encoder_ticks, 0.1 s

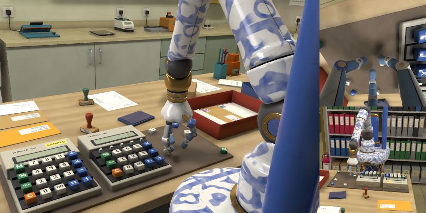R joints -10 32 -16 120 9 26 -66, 461 -44 41, 4 -8 -100, 59 81 -4, 31, tips 0 -24 146, 20 11 147, -20 12 146. Torso joints 531. Base. Camera -241 437 487, 80 -48 -36, -49 -87 6
1936,2416,1868,3418,2156,2344,1298,31,0,-24,146,20,11,147,-20,12,146,531,0,0,2048

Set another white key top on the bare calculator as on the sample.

1934,2409,1866,3416,2153,2352,1301,31,0,-24,146,20,11,147,-20,12,146,531,0,0,2048
